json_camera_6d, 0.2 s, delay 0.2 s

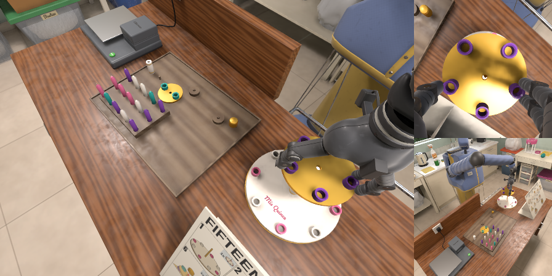R 230 67 409, 2 45 89, 96 23 -14, 129, tips 0 -78 177, 15 71 179, -15 75 178. Camera 594, 0 -50 -86
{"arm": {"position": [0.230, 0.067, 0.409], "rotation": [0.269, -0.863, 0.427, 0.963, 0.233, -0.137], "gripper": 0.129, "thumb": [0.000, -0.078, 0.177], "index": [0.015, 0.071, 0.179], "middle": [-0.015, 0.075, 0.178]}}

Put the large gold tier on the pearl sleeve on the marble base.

{"arm": {"position": [0.234, 0.071, 0.411], "rotation": [0.258, -0.865, 0.430, 0.966, 0.220, -0.138], "gripper": 0.115, "thumb": [0.000, -0.057, 0.180], "index": [0.015, 0.058, 0.181], "middle": [-0.015, 0.057, 0.181]}}
